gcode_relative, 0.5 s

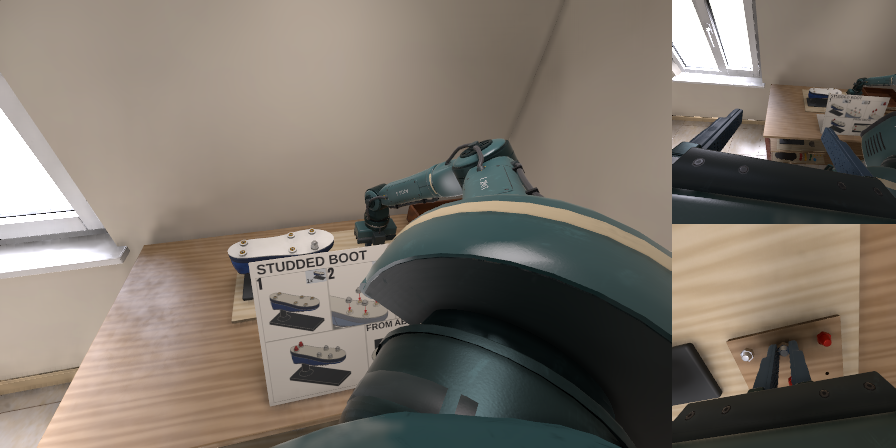R 343 -619 44, 1 1 -100, -69 -72 -1, 15. L 267 310 600, 64 -62 -45, -74 -66 -13, 110. Base. Head -54 38. Camera 80 -70 632, 46 -64 -62, -81 -59 0

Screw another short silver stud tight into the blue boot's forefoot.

T1 G91 G1 X-1.0 Y-0.4 Z94.2 A-0.5 B0.2 C15.5 S0.3
